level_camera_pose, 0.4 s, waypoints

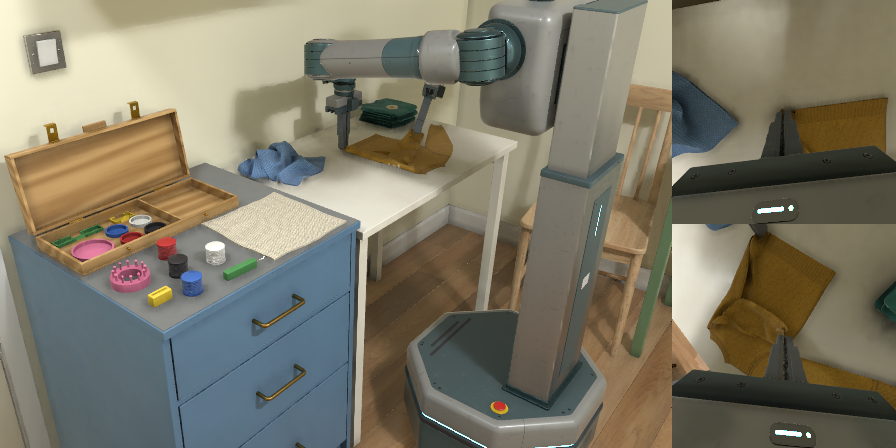R 278 737 2103, -30 89 -35, 13 41 90, 3. L 32 762 2032, 0 100 0, 63 0 78, 3. Base. Camera 1548, 0 46 89, 100 -1 0
R570684776470589465513541590003 L508691758500600500563500578003 B500500500

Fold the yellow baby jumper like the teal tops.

R570684776470589464513541590001 L508689758490599494563511577001
